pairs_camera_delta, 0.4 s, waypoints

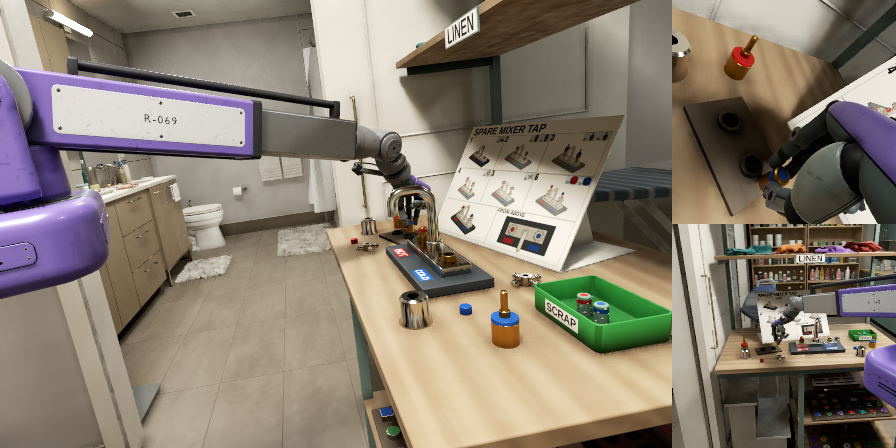R 185 -8 1022, 13 97 22, 62 -25 74, 11, tips 16 35 122, 24 61 122, 6 61 123, -8 30 73, -17 31 65. Base. Camera 304, -13 -97 -22

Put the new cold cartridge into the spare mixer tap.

position x=+86 y=-38 z=-40 rotation rx=+0.2 ry=+0.2 rz=-0.4 grip=-11 thumb thumb_x=+0 thumb_y=+8 thumb_z=-3 index index_x=+0 index_y=-3 index_z=-1 middle middle_x=+0 middle_y=-5 middle_z=-2 ring ring_x=+0 ring_y=-2 ring_z=-6 little little_x=+1 little_y=-1 little_z=-6 | base forward=+1 left=+0 turn_left=+0.0
